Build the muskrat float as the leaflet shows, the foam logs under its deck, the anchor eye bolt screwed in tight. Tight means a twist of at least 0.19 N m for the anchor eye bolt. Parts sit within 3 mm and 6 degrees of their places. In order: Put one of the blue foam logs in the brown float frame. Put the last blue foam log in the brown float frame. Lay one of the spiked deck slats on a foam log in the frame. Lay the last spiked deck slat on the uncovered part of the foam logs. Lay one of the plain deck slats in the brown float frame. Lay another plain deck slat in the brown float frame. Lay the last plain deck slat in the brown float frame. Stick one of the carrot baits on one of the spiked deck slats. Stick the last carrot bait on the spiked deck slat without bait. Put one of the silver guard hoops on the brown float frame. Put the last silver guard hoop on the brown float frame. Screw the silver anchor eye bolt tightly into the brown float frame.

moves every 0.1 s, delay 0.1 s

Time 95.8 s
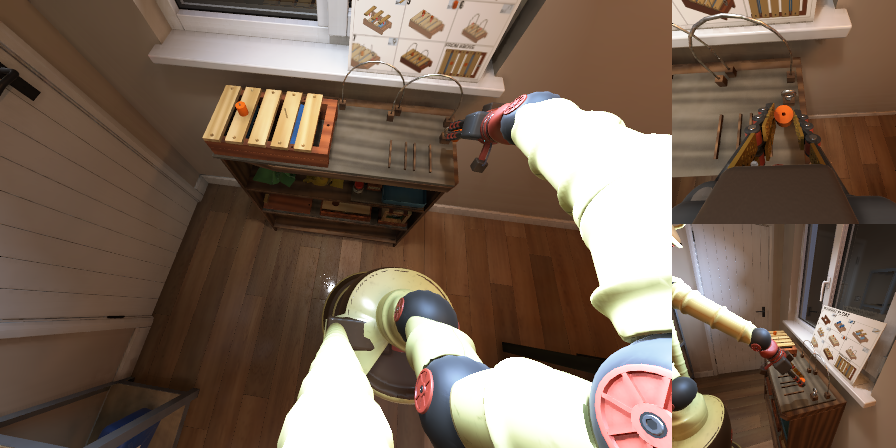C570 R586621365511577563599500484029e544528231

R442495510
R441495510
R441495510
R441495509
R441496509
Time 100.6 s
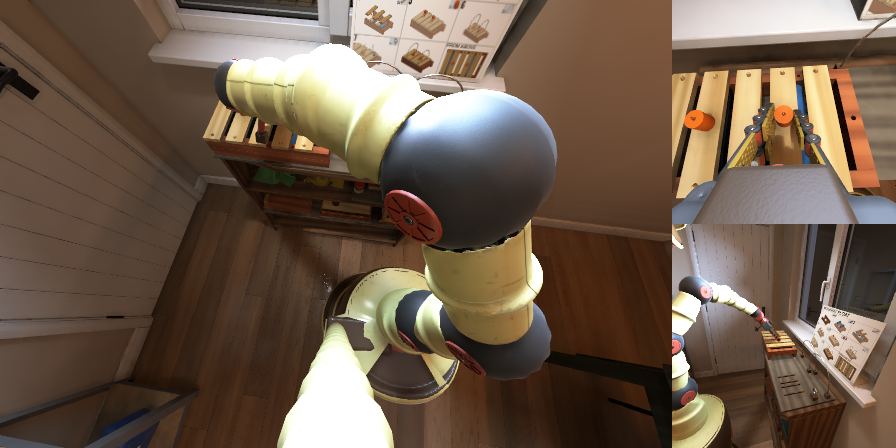C570 R463625388510576564599500485029e523536271

hold
R501500499500500500500
hold
R501499499
hold
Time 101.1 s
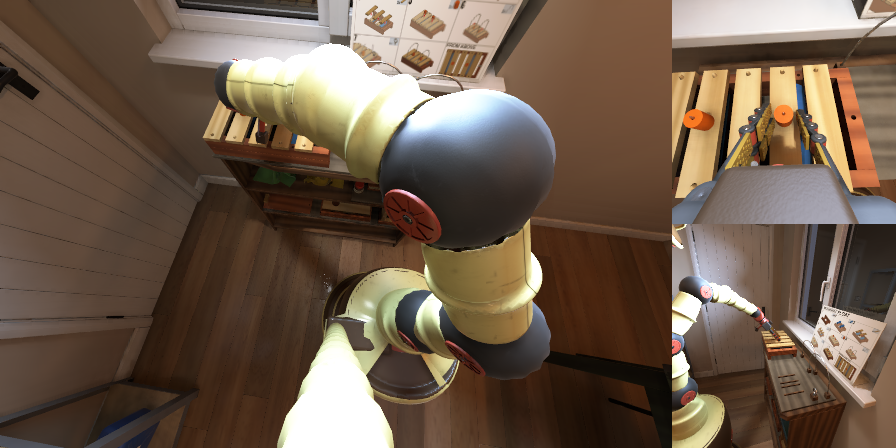C570 R463626388510577564599500485039e523536271

hold
R500485488500501500500
R501471478500502501484
R510464480502506506500
R522471491502511510500
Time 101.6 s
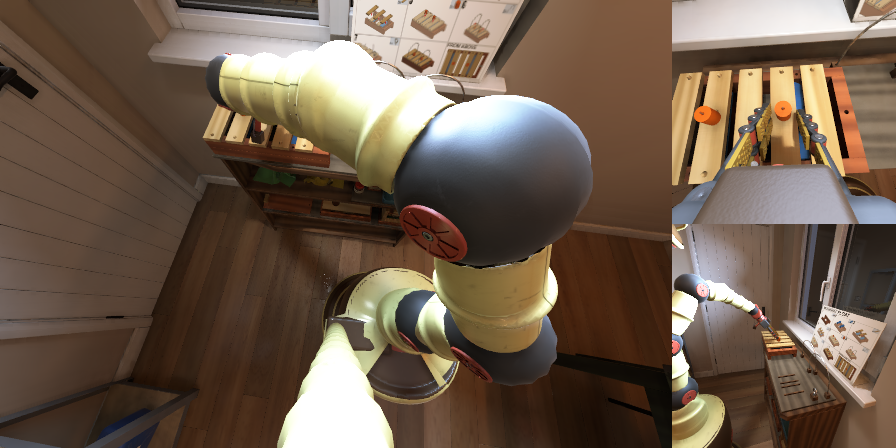C570 R464619383510577564599501483040e525534268

R529480503502514512500
R530485508501515512500
R530488509502515512500
R530487508502515513500
R530487507503515513500
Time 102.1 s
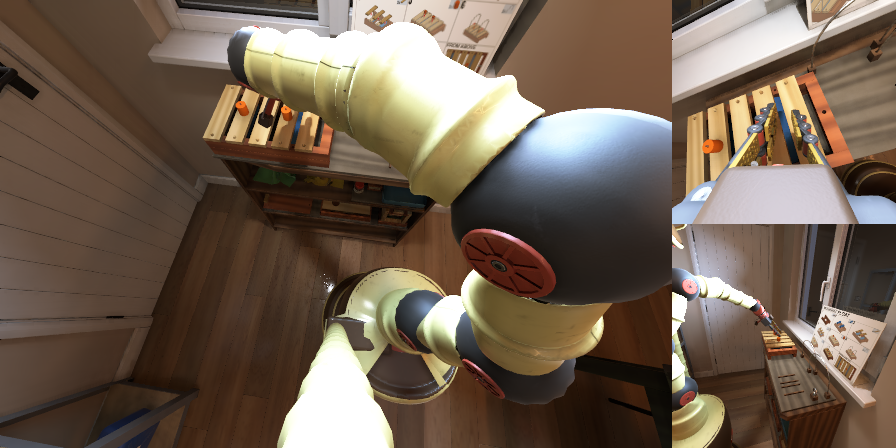C570 R477611385509576564589522460024e534531262

R530486508503515512500
R530488508502515512500
R530488508502515512500
R531488508502515512500
R530487508503515512500
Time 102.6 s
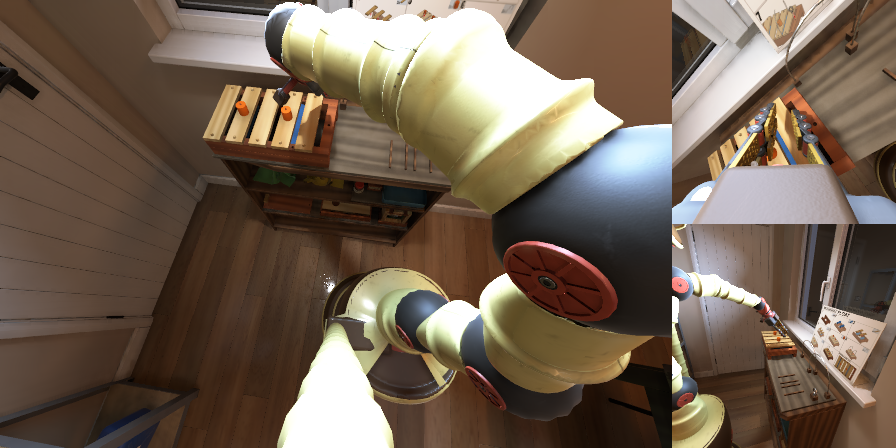C570 R494605390509576565566544439024e540530257

R530487508503515513500
R530487508502515513500
R531487508502515512500
R530487509502515512500
R530488508503515512500
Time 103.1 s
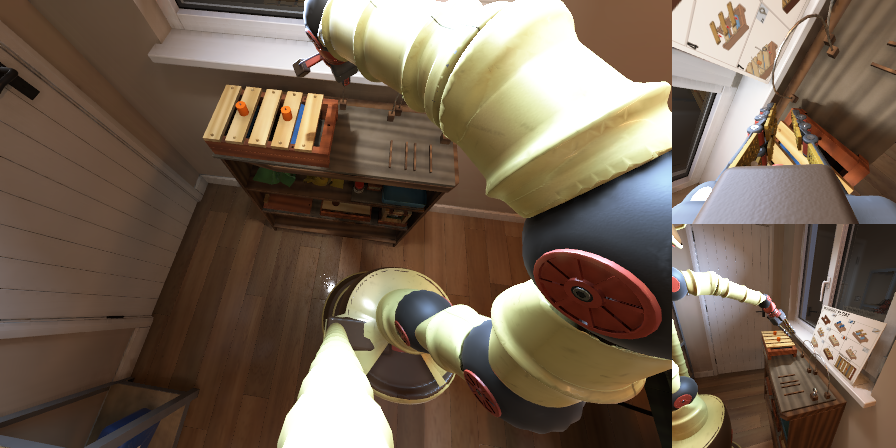C570 R507600394509575565540557428024e543529255

R530487508503515512500
R530487507503515512500
R530487508502515512500
R531489510502515513500
R530492512502514512500
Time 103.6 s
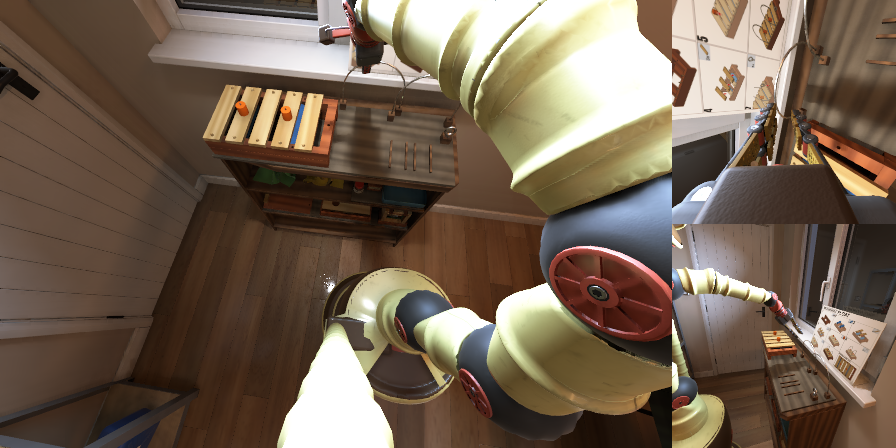C570 R522595399510575566507565425024e546529254

R524503517502511509500
R517513521502507505500
R510517518501504502500
R505511512
R502504504501500500500
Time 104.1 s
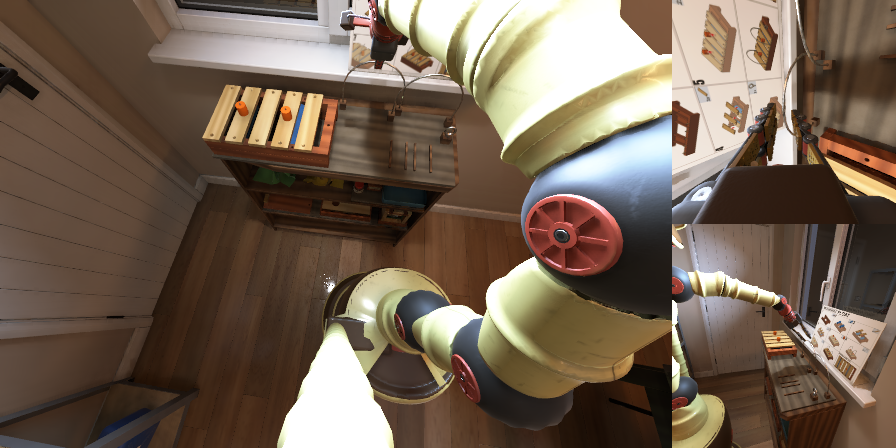C570 R531599407510575566489566426024e545530260

R501500501
hold
R501499499
R501499499
hold
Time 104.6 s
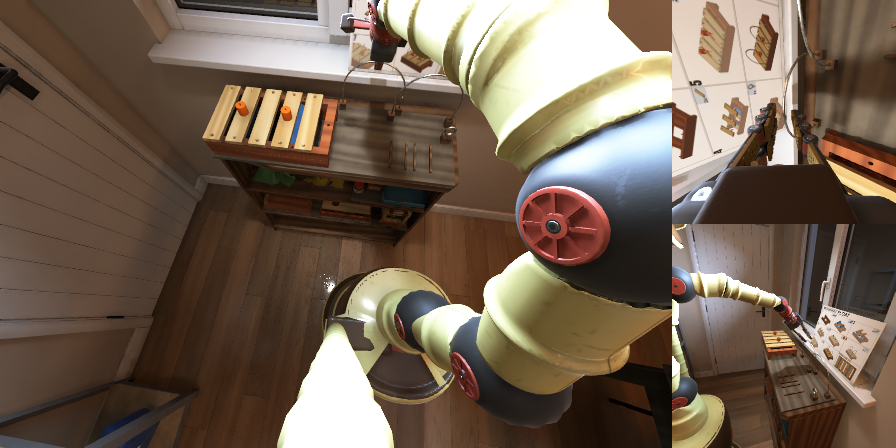C570 R531600409510574566489567427024e545530262

hold
R502505504
R503511510
R503516515
R503514514
R502508508
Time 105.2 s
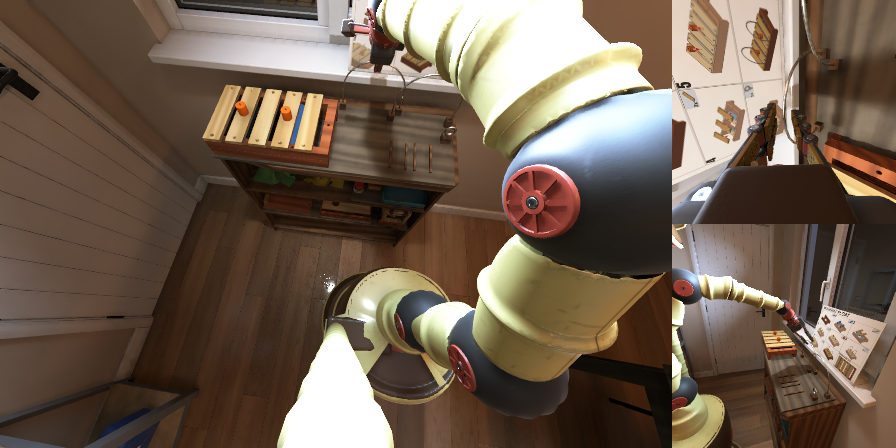C570 R531605413510574566489567426024e544531266

R502502501
hold
R501498498500500500476
hold
hold
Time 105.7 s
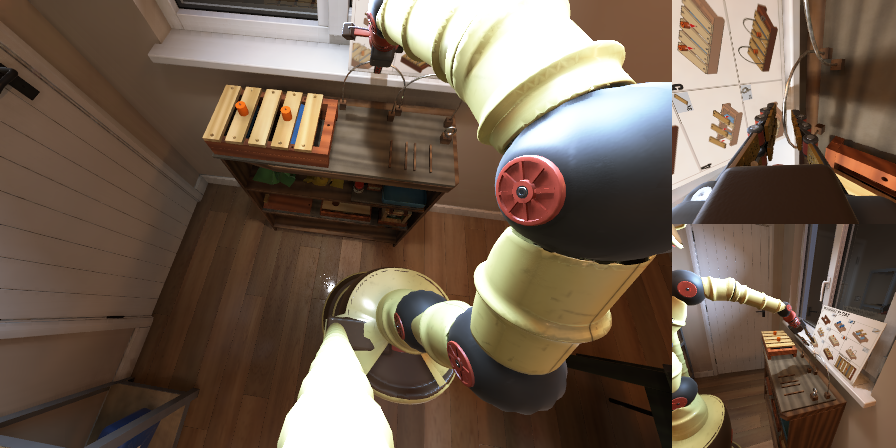C570 R532607415510574566489567426024e544532268

hold
hold
hold
hold
hold
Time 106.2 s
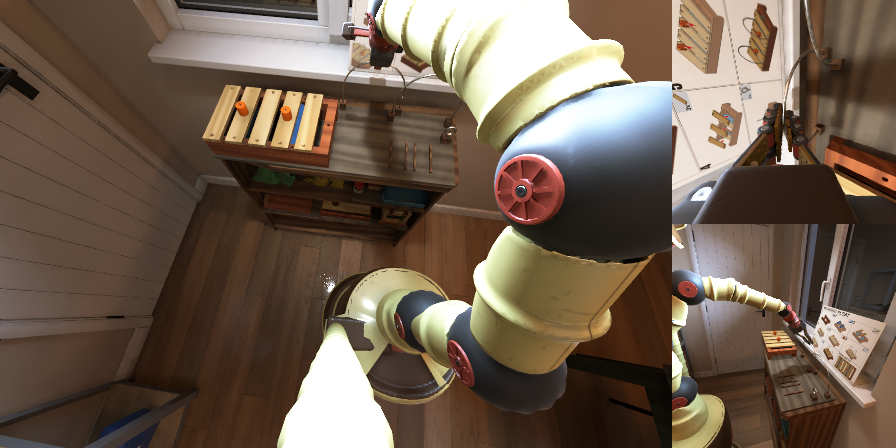C570 R532607415510574566489567426004e544532268

hold
hold
R501482497
R500465496
R500448494
R499444493
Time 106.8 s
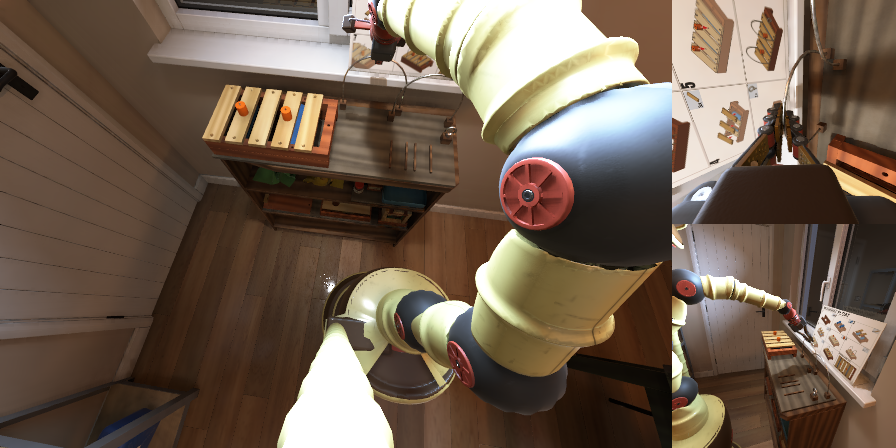C570 R532601414510574566489567426004e544531266

R495443494500498500500
R487447494500495500500
R473464493500489500500
R460482492500483500500
R453495492499480499500
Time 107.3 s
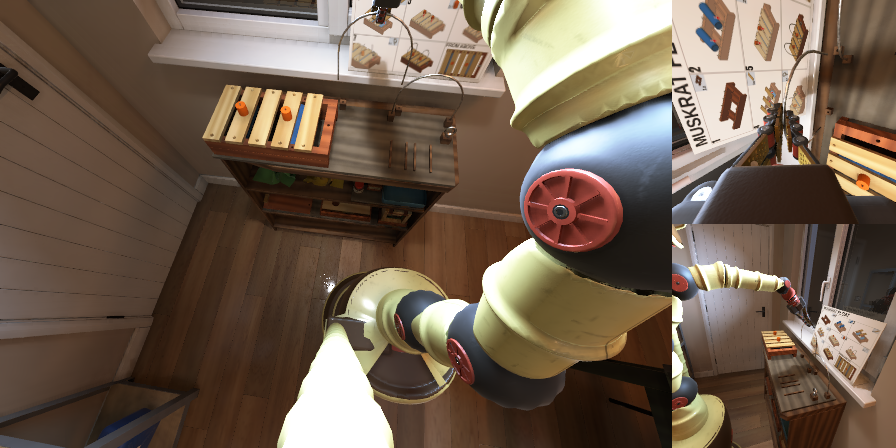C570 R526576411505575566495567426004e544528263

R451498492499480499500
R451500492499479500500
R452500492499479500500
R452499492499479500500
R451498492499480500500
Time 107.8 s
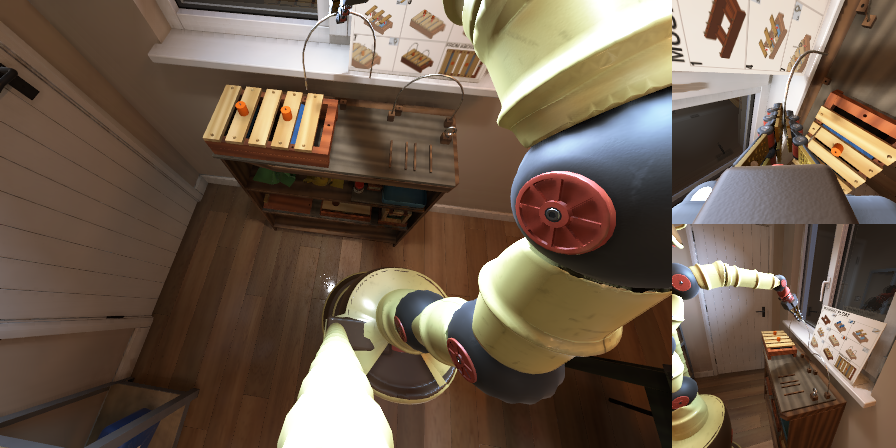C570 R499575408482576562525565428004e542528265

R451500492499480500500
R451499492499479500500
R452499492499479500500
R452499492499479500500
R452500492499480500500
